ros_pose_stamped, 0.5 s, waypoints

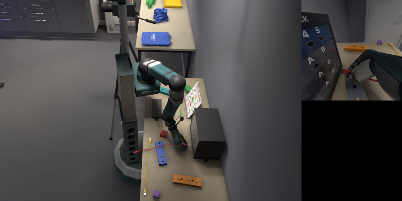R 245 -421 70, 65 -27 -70, -43 -90 -5, 1, tips 16 36 124, 16 58 125, 7 45 62. Base. Camera -210 -1198 1423, 17 67 -73, 97 -23 2
pose: {position: {x: 0.2451, y: -0.4205, z: 0.0702}, orientation: {x: 0.899, y: -0.212, z: 0.379, w: 0.063}}
gripper: {position: 0.0008}
thumb: {thumb_x: 0.0160, thumb_y: 0.0355, thumb_z: 0.1241}
index: {index_x: 0.0162, index_y: 0.0578, index_z: 0.1252}
middle: {middle_x: 0.0066, middle_y: 0.0449, middle_z: 0.0624}
base: {forward: 0.0000, left: 0.0000, turn_left: 0.000}

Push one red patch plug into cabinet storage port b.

pose: {position: {x: 0.2522, y: -0.4229, z: 0.0583}, orientation: {x: 0.898, y: -0.212, z: 0.380, w: 0.063}}
gripper: {position: 0.0000}
thumb: {thumb_x: 0.0203, thumb_y: 0.0659, thumb_z: 0.1099}
index: {index_x: 0.0218, index_y: 0.0282, index_z: 0.1093}
middle: {middle_x: 0.0066, middle_y: 0.0450, middle_z: 0.0623}
base: {forward: -0.0002, left: 0.0000, turn_left: -0.001}
